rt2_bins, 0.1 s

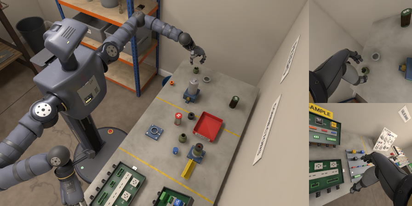R 402 -401 238, 1 0 -100, 77 -64 0, 96, tips 15 -12 123, 21 106 124, 4 106 125, -13 107 122, -28 104 102. L 461 624 145, 0 0 -100, -72 -69 0, 49, tips 15 -15 124, 24 -79 125, 6 -79 126, -10 -40 66, -21 -39 60. Base. Camera 738 -434 1141, -29 51 -81, 87 50 0

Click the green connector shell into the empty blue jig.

0 128 128 128 128 128 128 0 128 128 128 128 128 128 128 128 128 128 128 128 128 128 128 126 138 117 126 128 134 125 128 128 128 128 128 128 128 128 128 128 128 128 128 128 128 128 128 128
